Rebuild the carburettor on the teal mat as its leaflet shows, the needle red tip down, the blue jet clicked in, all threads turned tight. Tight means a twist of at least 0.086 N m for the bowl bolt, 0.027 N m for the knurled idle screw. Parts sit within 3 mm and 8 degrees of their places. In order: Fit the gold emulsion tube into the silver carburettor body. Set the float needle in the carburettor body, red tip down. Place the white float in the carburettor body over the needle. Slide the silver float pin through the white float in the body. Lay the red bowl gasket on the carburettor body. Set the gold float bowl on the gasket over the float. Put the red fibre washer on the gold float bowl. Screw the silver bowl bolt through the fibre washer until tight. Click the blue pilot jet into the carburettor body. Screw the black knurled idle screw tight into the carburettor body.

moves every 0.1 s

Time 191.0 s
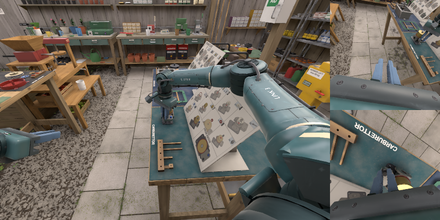C538 R498614381500600501427500568012e557538338 L412580323522557579596500474012e381578213

R500500500500512500500
R500500500500525500497
R500500500500540500500
R500500500500551500500
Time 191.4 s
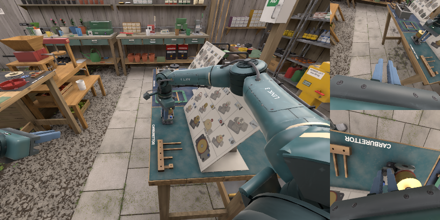C538 R498614381500600501454500589012e557538338 L412580323522557579596500474012e381578213

R500500500500554501500
R500500500500555501500
R500500500500555501500e499496500
R500500500500556500500
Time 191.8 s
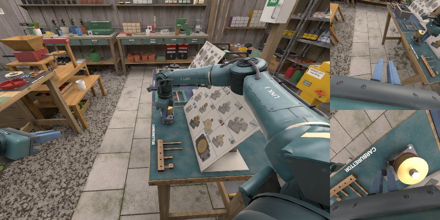C538 R498613381500600500540500592012e557537338 L412580323522557579596500474012e381578213

R500500500500555500500
R500500500500554500500
R500500500500555501500
R500500501500555501500
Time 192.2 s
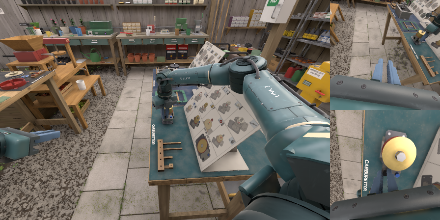C538 R498613381500600500593500537012e556536338 L412580323522557579596500474012e381578213

R500500501500556500500e497495500
R500500501500555500500
R500500501501555500500
R500500501501554500500
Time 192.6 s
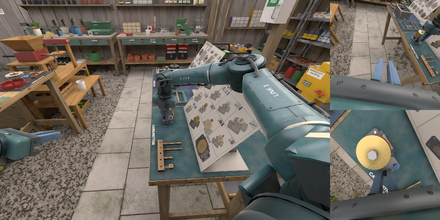C538 R498614381500600500595500468012e555536338 L412580323522557579596500474012e381578213

R500500501500554500500
R500500501500555501500
R500500501501556501500e498494500
R500500501501555500500
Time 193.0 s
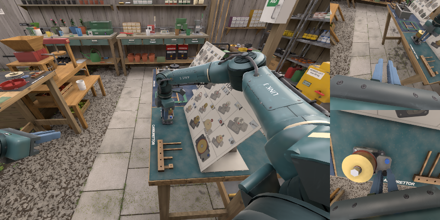C538 R498614381500600500545500411012e555534338 L412580323522557579596500474012e381578213

R500500501500555500500
R500500500500547501500
R500499500500534501500
R500499500500524500500
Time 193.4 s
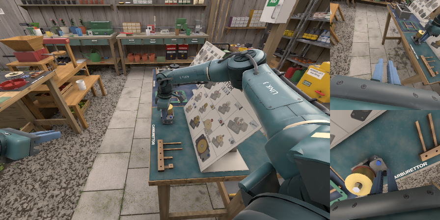C538 R498614381500600500481500402012e554533337 L412580323522557579596500474012e381578213

R500499500500520500500
R500500501500515500500
R500500500500508500500
hold
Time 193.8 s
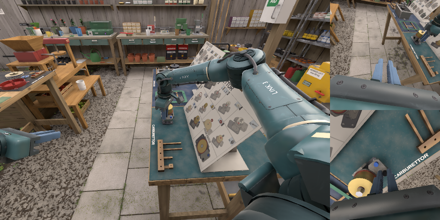C538 R498614381500600500460500408012e554532337 L412580323522557579596500474012e381578213

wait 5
R500501500
hold
hold
R500501500500500500505
hold
hold
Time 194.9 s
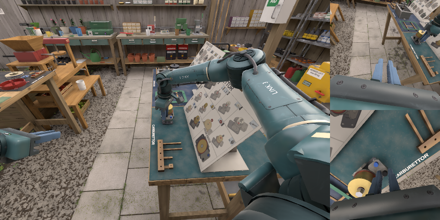C538 R498614381500600500460500408017e554532337 L412580323522557579596500474012e381578213

hold
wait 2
R500493500
R500485500
R500476500
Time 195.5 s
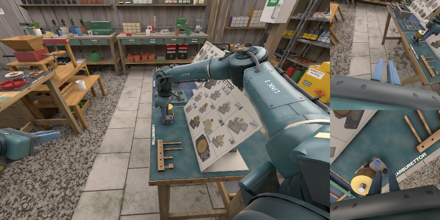C538 R498610381500600500460500408017e555531337 L412580323522557579596500474012e381578213

R500470498500500500540
R503463491500500500540e512477494
R506460482500500500540e516469491
R509467476500500500534e512457486
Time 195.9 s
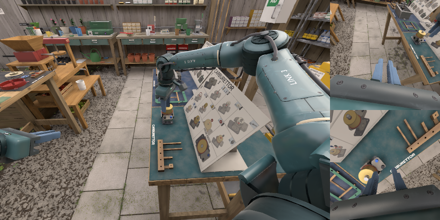C538 R500595376500600501460501408040e559522335 L412580323522557579596500474012e381578213

R510477472e505450482
R510484473e502454480
R509487478499500500500e504469484
R507491486e506485491
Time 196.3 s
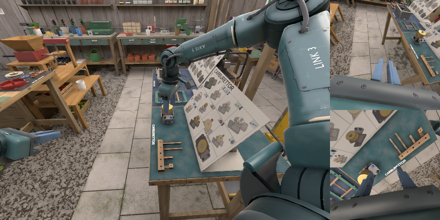C538 R504588366500600500460500408061e562504328 L412580323522557579596500474012e381578213

R504496494499499500500e505495497
Re501499499
hold
hold
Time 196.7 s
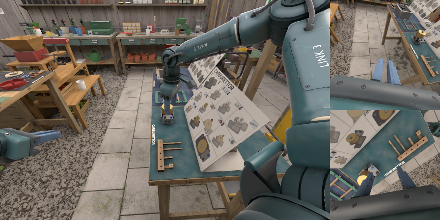C538 R505588365500600500461500408061e563503327 L412580323522557579596500474012e381578213

hold
hold
hold
hold
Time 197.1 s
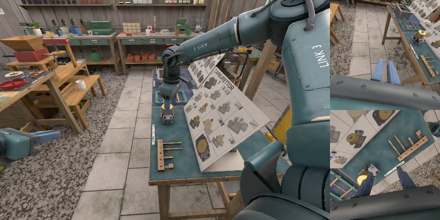C538 R505588365500600500461500408061e563503327 L412580323522557579596500474012e381578213

hold
hold
hold
hold
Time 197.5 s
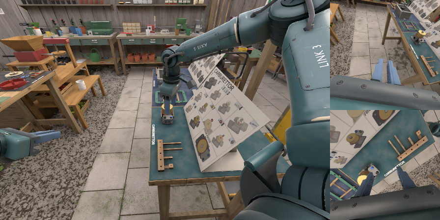C538 R505588365500600500461500408061e563503327 L412580323522557579596500474012e381578213

done
